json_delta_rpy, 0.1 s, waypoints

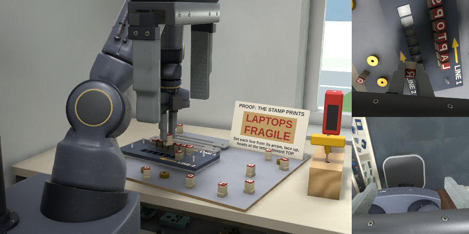R 364 -98 337, 0 0 -100, 0 -100 0, 110. L 35 547 90, -1 0 -100, 48 88 -1, 16. Base. Camera 553 -505 427, -41 88 -24, 90 43 1

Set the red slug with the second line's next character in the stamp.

{"right": {"position": {"x": 0.3, "y": -0.3, "z": 0.1}}, "left": {"position": {"x": 13.1, "y": 11.6, "z": -20.8}, "rotation": {"roll": 0.1, "pitch": -0.6, "yaw": 15.5}, "grip": 0.06}}
